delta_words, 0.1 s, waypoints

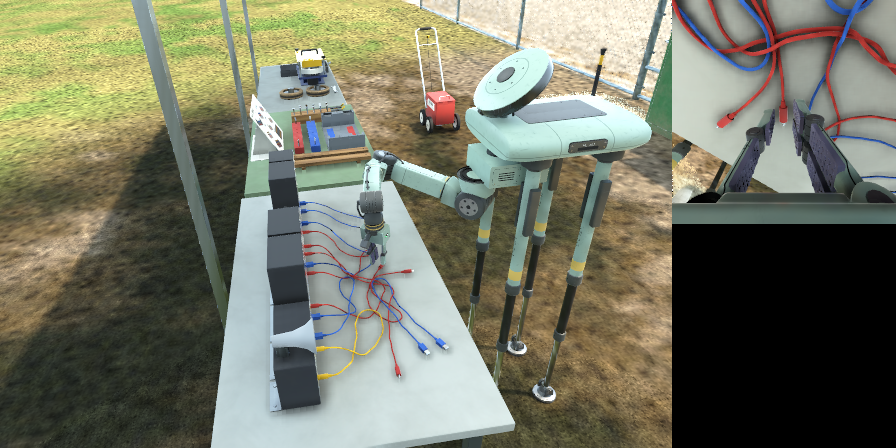R 81 937 1255, 8 99 12, -85 0 53, 23. Base. Camera 1808, -4 53 85, 100 7 0

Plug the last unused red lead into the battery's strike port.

R down 1 near 1 tipaway 0 B500501500
